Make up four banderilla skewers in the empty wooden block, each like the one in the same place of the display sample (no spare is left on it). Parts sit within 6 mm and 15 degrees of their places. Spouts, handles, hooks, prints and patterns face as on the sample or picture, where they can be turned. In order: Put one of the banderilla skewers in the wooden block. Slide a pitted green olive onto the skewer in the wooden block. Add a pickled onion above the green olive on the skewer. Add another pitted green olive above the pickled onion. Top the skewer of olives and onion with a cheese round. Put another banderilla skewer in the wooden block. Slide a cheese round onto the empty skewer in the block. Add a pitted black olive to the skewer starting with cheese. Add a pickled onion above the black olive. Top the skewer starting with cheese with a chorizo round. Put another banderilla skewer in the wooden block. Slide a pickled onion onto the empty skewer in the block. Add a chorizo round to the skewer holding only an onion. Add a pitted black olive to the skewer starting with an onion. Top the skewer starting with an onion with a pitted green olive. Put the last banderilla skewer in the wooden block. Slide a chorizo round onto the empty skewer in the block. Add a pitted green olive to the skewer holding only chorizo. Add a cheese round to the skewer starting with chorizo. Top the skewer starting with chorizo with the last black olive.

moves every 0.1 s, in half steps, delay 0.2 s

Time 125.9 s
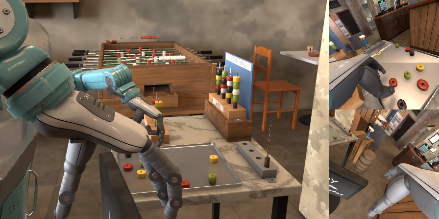C518 R487554329500600500600500510096t515488623i521606624m504606625e431553283 L488598476496593463401500510029t515484624i515423625m506457574e416571548

L499520485
L499528485i500505500
L501530488t500496500i500505500
L500526492i500505500
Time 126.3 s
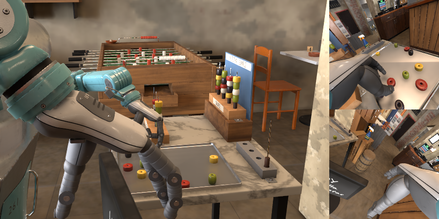C518 R487554329500600500600500510096t515488623i521606624m504606625e431553283 L488603473496593463401500510022t515480624i515428625m506457574e417572547

L498520498t500497500i500505500
L500510500t500497500i500505500
L500504500t500496500i500505500e498494502
Li500505500
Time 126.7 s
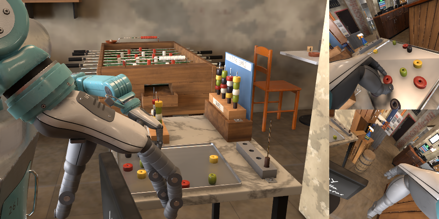C518 R487553329500600500600500510096t515488623i521606624m504606625e431553283 L488606473496593463401500510016t515477624i515433625m506457574e417573547

Lt500496500i501505500
Lt500497500i501504499
Lt501490498i502511497m500500498
Lt501483495i502517494m500500497
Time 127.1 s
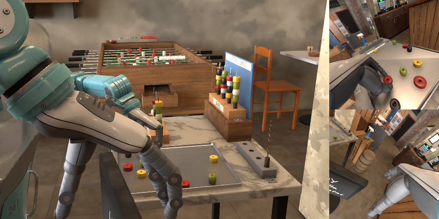C518 R487553329500600500600500510096t515488623i521606624m504606625e431553283 L488606473496593463401500510013t515475624i516437626m506457574e417572547

Lt502481494i503518493m500500497
Lt502480494i503519493m500500497
Lm500500497
Lm500500497
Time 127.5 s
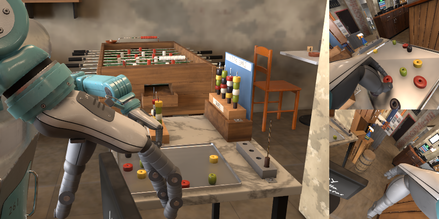C518 R487554329500600500600500510096t515488623i521606624m504606625e431553283 L488606473496593463401500510010t515473624i516439625m507457571e417572547

L500490502m500500497
L499470504500498500500
L494450519m500500497
L487434540500496500500
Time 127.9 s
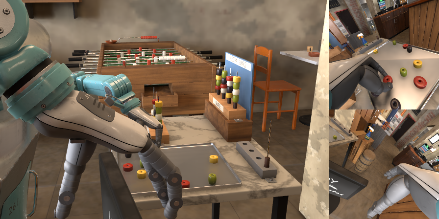C518 R487554329500600500600500510096t515488623i521606624m504606625e431553283 L488602473496593463400500509010t515473624i516439625m507457567e417571548

L481430561500494500500m500500497
L477430571500494500500
L476432577500494500500
L473432578500494500500m500499499
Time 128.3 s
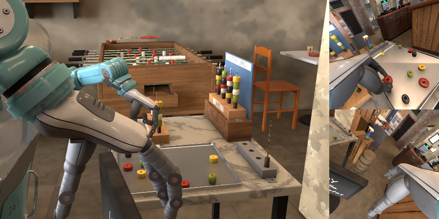C518 R487554329500600500600500510096t515488623i521606624m504606625e431553283 L484590484498593463400500506010t515473624i516439625m507456564e408568549

L477436579500494500500
L483438582500494500500
L494442587500494502500
L503448591500494502500
